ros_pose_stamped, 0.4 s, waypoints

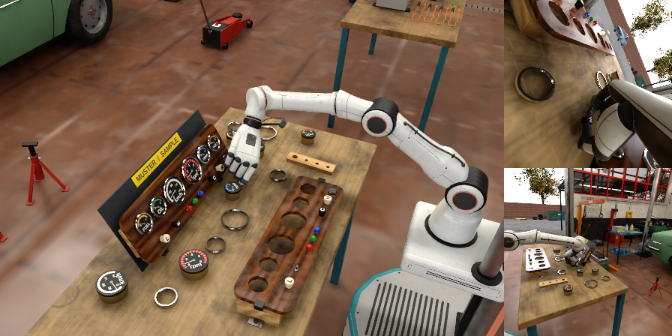R 792 132 7, 33 15 -93, -42 91 0, 6, tips 24 46 154, 25 85 156, 9 62 93, -14 57 83, -30 58 75. Base. Camera 256 1339 1114, 29 -73 -62, -92 -39 3
pose: {position: {x: 0.7916, y: 0.1315, z: 0.0068}, orientation: {x: -0.210, y: 0.960, z: 0.040, w: 0.181}}
gripper: {position: 0.0065}
thumb: {thumb_x: 0.0242, thumb_y: 0.0458, thumb_z: 0.1540}
index: {index_x: 0.0254, index_y: 0.0854, index_z: 0.1561}
middle: {middle_x: 0.0089, middle_y: 0.0617, middle_z: 0.0935}
ring: {ring_x: -0.0137, ring_y: 0.0574, ring_z: 0.0835}
little: {little_x: -0.0303, little_y: 0.0576, little_z: 0.0752}
base: {forward: 0.0000, left: 0.0000, turn_left: 0.000}

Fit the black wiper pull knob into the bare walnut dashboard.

pose: {position: {x: 0.7659, y: 0.1582, z: 0.0428}, orientation: {x: -0.172, y: 0.968, z: 0.032, w: 0.180}}
gripper: {position: 0.0000}
thumb: {thumb_x: 0.0256, thumb_y: 0.0521, thumb_z: 0.1512}
index: {index_x: 0.0266, index_y: 0.0785, index_z: 0.1531}
middle: {middle_x: 0.0089, middle_y: 0.0627, middle_z: 0.0892}
ring: {ring_x: -0.0147, ring_y: 0.0596, ring_z: 0.0803}
little: {little_x: -0.0304, little_y: 0.0589, little_z: 0.0723}
base: {forward: 0.0001, left: -0.0002, turn_left: 0.000}
